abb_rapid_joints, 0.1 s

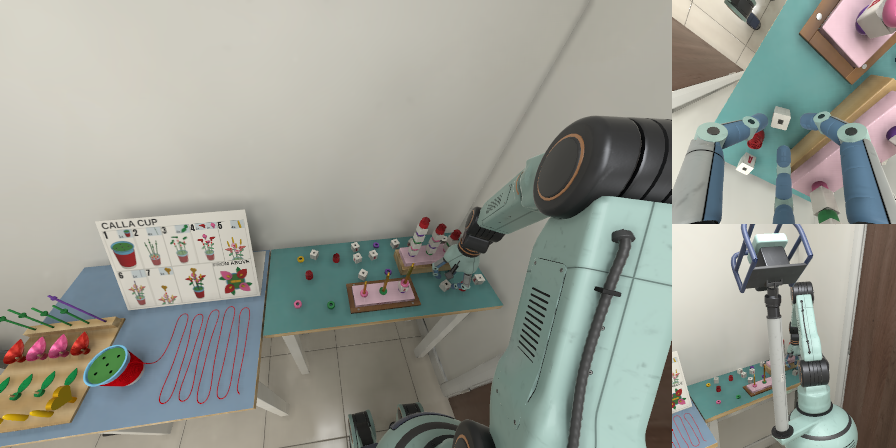R joints 28 29 112 7 32 -42, 384 -218 873, 0 0 -100, 99 13 0, 43, tips 0 -29 147, 26 15 147, -26 14 147. Torso joints 272. Base. Camera 53 199 1523, 69 -9 -72, -13 -99 0
MoveAbsJ [28.3,28.7,112.3,7.3,32.0,-41.5], vmax, fine, tool0;
g_MoveTo 43.0;
Set_thumb [0.0,-29.5,146.6];
Set_index [25.6,14.7,146.8];
Set_middle [-25.7,14.4,146.8];
Set_torso [272.0];
Set_base [0.0,0.0,0.0];

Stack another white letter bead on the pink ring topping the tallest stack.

MoveAbsJ [29.4,31.4,111.1,7.9,30.8,-55.2], vmax, fine, tool0;
g_MoveTo 42.7;
Set_thumb [0.0,-29.0,146.6];
Set_index [25.4,14.5,146.7];
Set_middle [-25.0,14.2,146.7];
Set_base [-0.2,-0.1,0.0];
